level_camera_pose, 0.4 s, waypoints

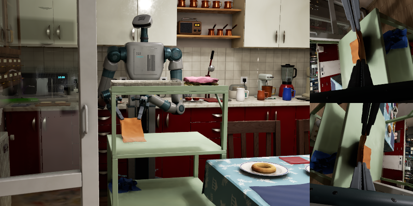R -225 394 2360, 50 57 -65, 12 -79 -60, 2. L -107 396 2383, -16 59 -79, -13 78 61, 2. Base. Camera 1301, 0 12 99, 100 -1 0
R444599840550557435512421440002 L473599846484559421487578561002 B500500500

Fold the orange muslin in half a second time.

R444588837546577455517443420000 L473588843481578441483557581000
